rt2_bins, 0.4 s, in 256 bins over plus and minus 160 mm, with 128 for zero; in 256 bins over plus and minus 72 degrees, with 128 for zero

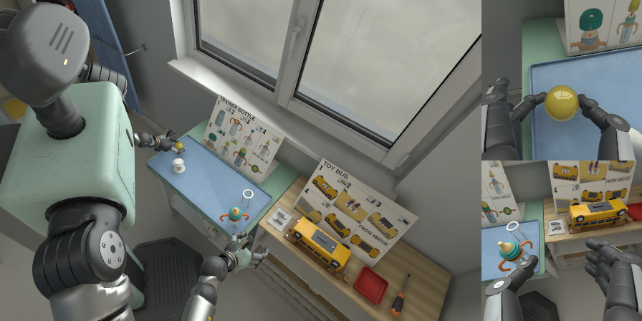R 452 -128 210, 68 40 -62, 51 -86 -1, 76, tips 0 -48 145, 23 46 146, 0 46 147, -23 46 147. L 240 534 42, 68 29 -67, 35 -94 -5, 44, tips 0 32 145, 23 -86 141, 0 -30 146, -23 -85 142. Base. Camera 267 -426 1139, 20 58 -79, 97 -24 7

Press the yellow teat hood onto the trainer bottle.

0 128 128 128 128 128 128 99 128 128 128 128 128 128 128 128 128 128 128 128 129 126 194 127 128 123 195 128 128 128 128 130 129 128 128 128 128 133 130 128 128 128
